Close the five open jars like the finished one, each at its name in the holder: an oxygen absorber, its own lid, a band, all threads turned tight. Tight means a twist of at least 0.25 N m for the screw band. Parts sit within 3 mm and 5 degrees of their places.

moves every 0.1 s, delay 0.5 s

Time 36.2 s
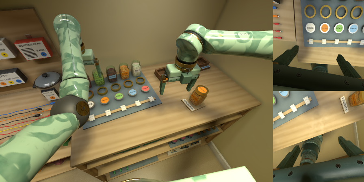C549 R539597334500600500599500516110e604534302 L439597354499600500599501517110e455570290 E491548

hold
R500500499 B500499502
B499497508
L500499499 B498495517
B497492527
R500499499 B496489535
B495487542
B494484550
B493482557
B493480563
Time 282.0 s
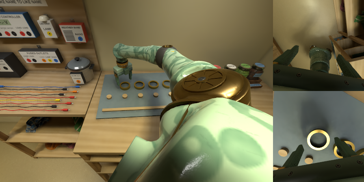C545 R477634403500600500577500564089e528561355 L366603261503600498550501586110e426574233 E441545

R500505500
R500501500
hold
R500499499500500500478
hold
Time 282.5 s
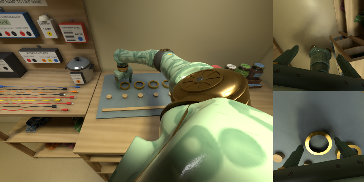C545 R477642403500600500577500564089e526565354 L366603261503600498550501586110e426574233 E441545

hold
hold
hold
hold
R501491500500495500500
R502482500500490500500
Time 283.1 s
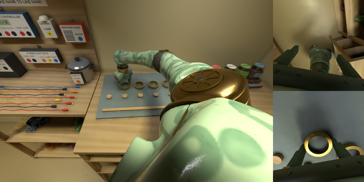C545 R477642403500600500577500564073e525565354 L366603261503600498550501586110e426574233 E441545

R507480501499485501500
R513484501499483500500
R518488502499482500500
R520490503500482500500
R521490503500482500500
R521490502499482500500
R521491502499482500500
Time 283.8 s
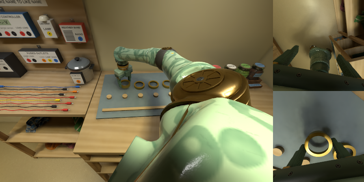C545 R479635403500600500565500576073e530561355 L366603261503600498550501586110e426574233 E441545

R520491503500482500500
R521491503500482500500
R521491502499482500500
R521490502499482500500
R520490503500482500500
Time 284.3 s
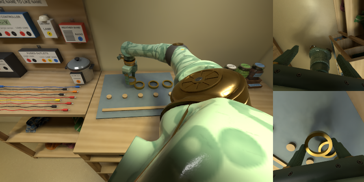C545 R490630405500600500536500593073e540558355 L366603261503600498550501586110e426574233 E441545

R520490503500482500500
R520491503499482500500
R521491502499482500500
R521491502500481500500
R521490503500481500500
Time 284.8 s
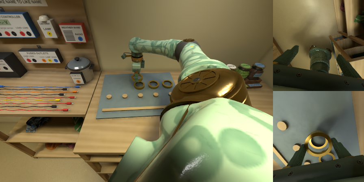C545 R501625407500600500503500600073e548553354 L366603261503600498550501586110e426574233 E441545

R521490503499482500500
R520491503499482500500
R520491503500482500500
R521491502500482501500
R521490502500482501500
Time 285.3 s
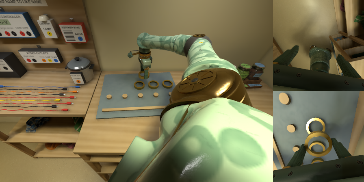C545 R512621408500600500468500595073e555549352 L366603261503600498550501586110e426574233 E441545

R521490503500482500500
R520491503500482500500
R520491502499482500500
R521490502500482500500
R521490503500481500500
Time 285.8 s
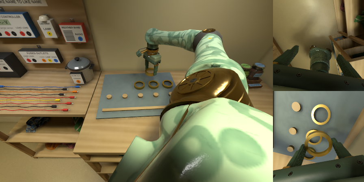C545 R523616410500600500438500579073e561544350 L366603261503600498550501586110e426574233 E441545

R521491503500481500500
R520491502499482500500
R521490503500482500500
R520490503500482500500
R520490503500482500500
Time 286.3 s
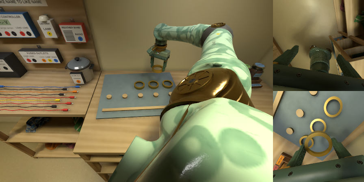C545 R534611412500600500415500553073e565539348 L366603261503600498550501586110e426574233 E441545

R519491502500483500500
R517492502500484500500
R511495501500490500500
hold
hold
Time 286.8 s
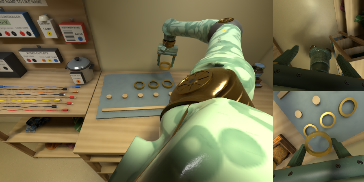C545 R545606414501600500402501522073e568536346 L366603261503600498550501586110e426574233 E441545

hold
B499499500
B495497500
B490494500
B485491500
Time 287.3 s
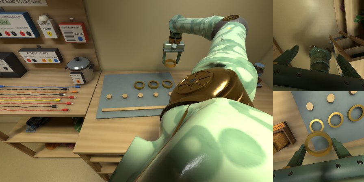C545 R551603414501600500400501503073e569535346 L366603261503600498550501586110e426574233 E441545

R502499500500500501500 B480488500
B476486500
B472484499
R501500499 B468481499
B465479500
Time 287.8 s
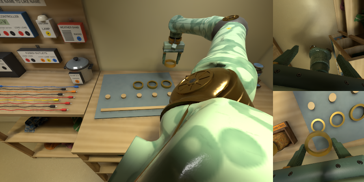C545 R551603414501600500400501503073e570535346 L366603261503600498550501586110e426574233 E441545

B462477500
B460476500
B460476499
B459476499
B460476500
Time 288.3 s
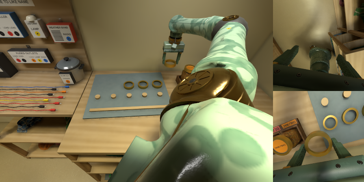C545 R551603414500600500400500503073e570535346 L366603261503600498550501586110e426574233 E441545

B460477500
B463478500
B465479499
B468481500
B471483500
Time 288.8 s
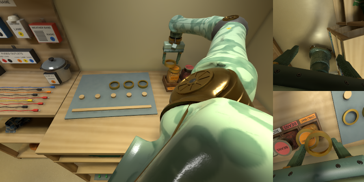C545 R551603414500600500400500503073e570535346 L366603261503600498550501586110e426574233 E441545

B475485500
B480488499
B485491500
B490494500
B495497500
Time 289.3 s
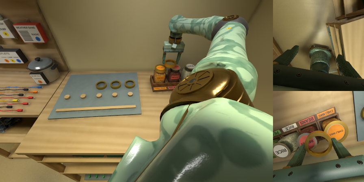C545 R550604414500600500400500503073e569535346 L366603261502600498550501586110e425574233 E441545

hold
hold
hold
hold
R496505497507500499500
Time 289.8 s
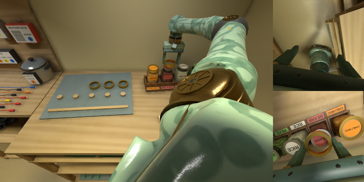C545 R550604414500600500400500503073e569535346 L366603261502600498550501586110e425574233 E441545

R492510495513500498500
R494510494510500499500
R498507498
R500505502
R500504503
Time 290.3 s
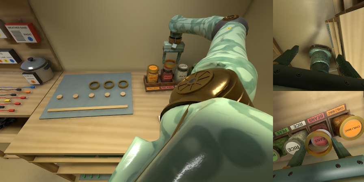C545 R550604414501600504400501503073e571533344 L366603261503600497550501586110e426574232 E441545

R500502503499500500500
R501503504497500500500
R501505504492500501500
R500504502489500502500
R499503499492500501500
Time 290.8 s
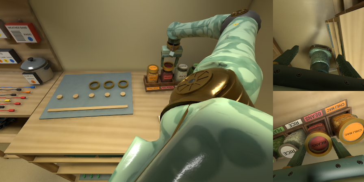C545 R548608414502599513400501503073e573531343 L366603261503600498550501586110e426574233 E441545

R500502497
hold
R500502499
hold
hold
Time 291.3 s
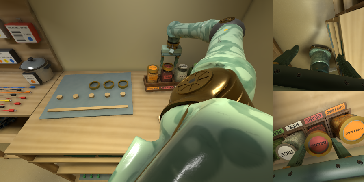C545 R548610415500600500400500503073e568537347 L366603261503600498550501586110e426574233 E441545

R500502499500521499500
R500503499500543499500
R500503499500551499500
R500503499500553499500
R500503499500553499500
R500503500499553499500
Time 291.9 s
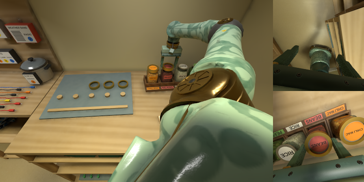C545 R548610414500600500400500507073e568537347 L366603261503600498550501586110e426574233 E441545

R499503500499553499500
R499503500500552498500
R500503499500552499500
R500503500500553500500
R499503500500553500500
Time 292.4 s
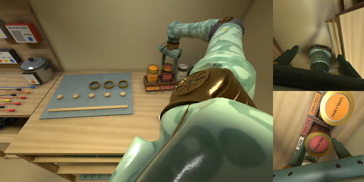C545 R548610414499600501447499585073e568536347 L366603261503600498550501586110e426574233 E441545

R499502500500552499500
R499502500500553499500
R499502500500552500500
R500501500500553500500
R500501500501553499500
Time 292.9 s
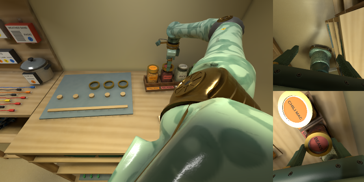C545 R548610414500600501540499592073e567535347 L366603261503600498550501586110e426574233 E441545

R499501500501553499500
R500501501501553499500
R500500501500553499500
R500500500500552499500e500502500
R500500500501552499500
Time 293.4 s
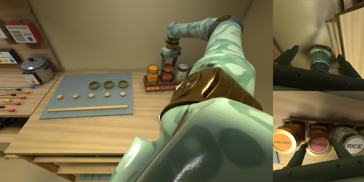C545 R548610414500600500598500519073e567534347 L366603261503600498550501586110e426574233 E441545

R500500499501552499500
R500500499500553499500
R500500500500552499500
R500500499500551499500
R501500499500548499500
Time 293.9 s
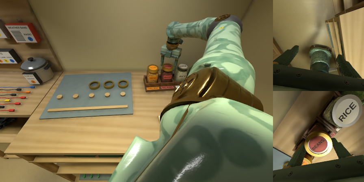C545 R548611414500600500572500430073e567535347 L366603261503600498550501586110e426574233 E441545

R500500499500531499500
R500500500500512500512
hold
hold
R500499499
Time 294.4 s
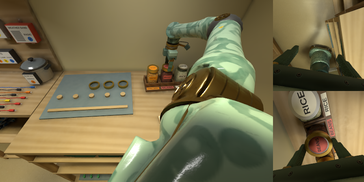C545 R548611414500600500484500401073e566533347 L366603261503600498550501586110e426574233 E441545

R500499499
hold
hold
R500500500500477500500
R500500500499455501500
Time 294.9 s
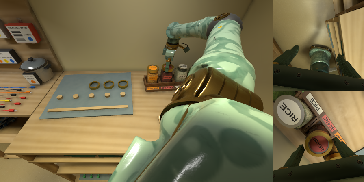C545 R548611414500600500465500406085e566533348 L366603261503600498550501586110e426574232 E441545

R501499499499447501500
R501499499500446501500
R500499500500447501500
R500499500500447500500
R500500499500446500500
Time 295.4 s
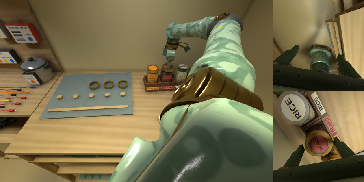C545 R548611414500600500497500400085e566534348 L366603261503600498550501586110e426574233 E441545

R501500499499446501500
R501499500499446501500
R500499500500446501500
R500500499500447500500
R500499499500447500500
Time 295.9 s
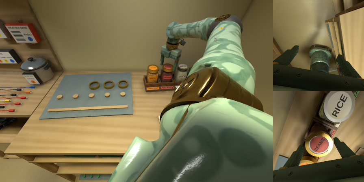C545 R548611414500600500582500443085e567534347 L366603261503600498550501586110e426574233 E441545

R500499500499447501500
R501500500499446501500
R501500500500446501500
R500500499500446500500
R500499499500446500500
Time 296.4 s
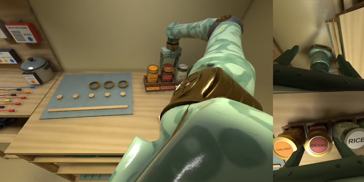C545 R548611414500600501592500538085e567535347 L366603261503600498550501586110e426574233 E441545

R500499499499446501500
R501499500499446501500
R500500500500447501500
R500500499500447501500
R500499499500446500500
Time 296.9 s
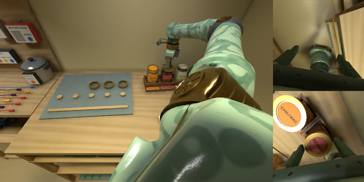C545 R548611414500600500518500598085e567536347 L366603261503600498550501586110e426574233 E441545

R500499500500446500500
R500500500500446501500
R501500500499446501500
R501499500500450501500
R500499499500468500500
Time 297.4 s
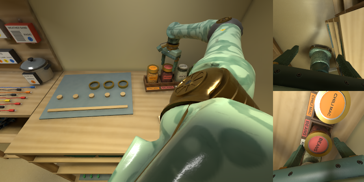C545 R548611414500600500427500568085e568536347 L366603261503600498550501586110e426574233 E441545

R500499499
R500500500500498500500
hold
R500499499500500500481
R500499499
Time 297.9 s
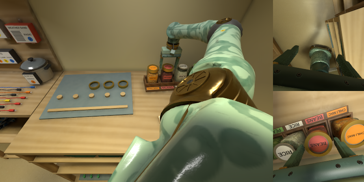C545 R548611414500600500401500488085e568537347 L366603261503600498550501586110e426574233 E441545

hold
hold
R501499499500511500500
R501499499500531500500
R501499499500544499500
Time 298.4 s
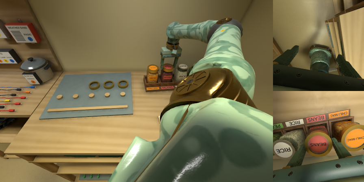C545 R548611414500600500401500486073e568537347 L366603261503600498550501586110e426574232 E441545

R500499499501548499500
R500499499501548499500
R500499499500548499500
R500500499500548499500e501504500
R500500499500549499500
R500499499500549499500
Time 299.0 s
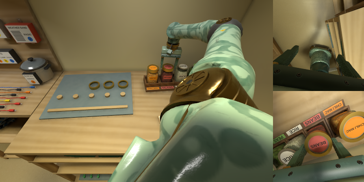C545 R549611414500600500406500533073e568536347 L366603261503600498550501586110e426574232 E441545

R500500499500549499500
R500500500500548499500
R500500500500548499500
R500500500501549499500
R500499500501549499500
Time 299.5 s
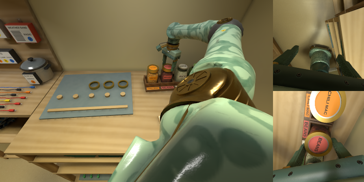C545 R548611414500600500467500595073e568536347 L366603261503600498550501586110e426574233 E441545

R500499500501548500500
R500499500501548500500
R500499500501547499500
R500499500501544499500
R501499500501538499500
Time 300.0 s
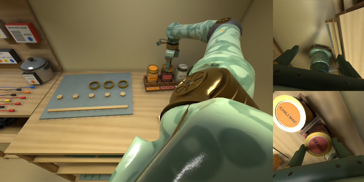C545 R549611414500600500554500584073e567536347 L366603261503600498550501586110e426574233 E441545

R501500500500532499500
R500500500500524500500
hold
R500500499500505500500
hold
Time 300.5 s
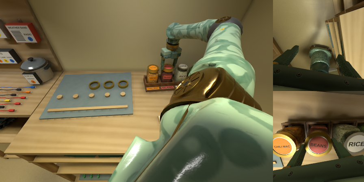C545 R548612414500600500599500516074e567535347 L366603261503600498550501586110e426574233 E441545

hold
R500500499500492500500
R501500500500484500500
R501499499500487499500
R501499499500495499513
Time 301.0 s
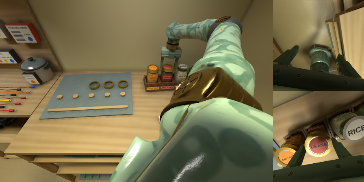C545 R548612414500600500599500489073e567535347 L366603261503600498550501586110e426574233 E441545

hold
hold
hold
R500498500
R500490500500499500500
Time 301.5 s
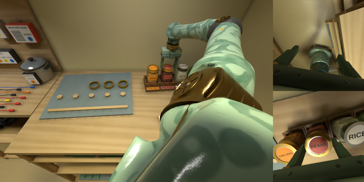C545 R549612414500600500600500504078e567535347 L366603261503600498550501586110e426574233 E441545

R498482500500497500503
R491484498500491500500
R483491497500485500500
R478496497500482500500
R477498497500481500500
R477499497500481501500
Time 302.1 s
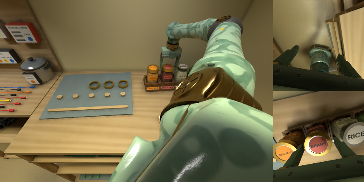C545 R549609414500600500600499506087e567534347 L366603261503600498550501586110e426574233 E441545

R477500497500482501500
R478500497500482500500
R477500497500482500500
R477500497500482500500
R477500497500482500500
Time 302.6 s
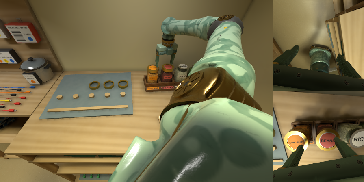C545 R539605413501600500594499535089e566536348 L366603261503600498550501586110e426574233 E441545

R477499497500482500500
R477500497500482500500
R477500497500481500500
R477500497500481500500
R477499496500482500500
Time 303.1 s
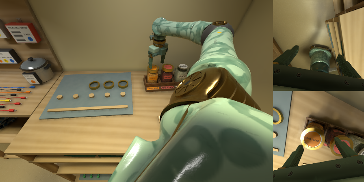C545 R526606412500600501577499564089e563541350 L366603261503600498550501586110e426574233 E441545

R477500496500482500500
R477500497500482500500
R477500497500482500500
R477501497500482500500
R478503497500482500500
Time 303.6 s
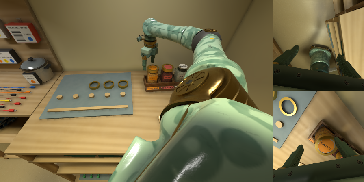C545 R514606410500600501550499586089e557547352 L366603261503600498550501586110e426574233 E441545

R478506497500483500500
R479511497500485501500
R478522497500491501500
R477534497
R476542496
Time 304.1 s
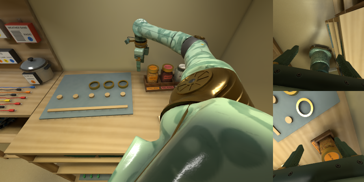C545 R501606408500600501518499598089e548554354 L366603261503600498550501586110e426574233 E441545

R478544497
R483538497
R489527498
R495514499
hold
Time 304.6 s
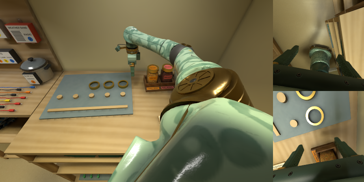C545 R489618407500600500501500600089e538563354 L366603261503600498550501586110e426574233 E441545

R500499500500500500500
hold
hold
hold
R501500499 B502501500
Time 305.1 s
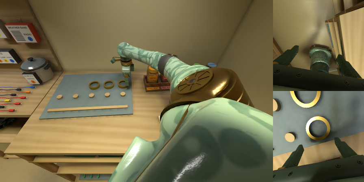C545 R482633406500600500501500600089e531569352 L366603261503600498550501586110e426574233 E441545

B504503500
B507505500
B511506500
B514508500
B516510501
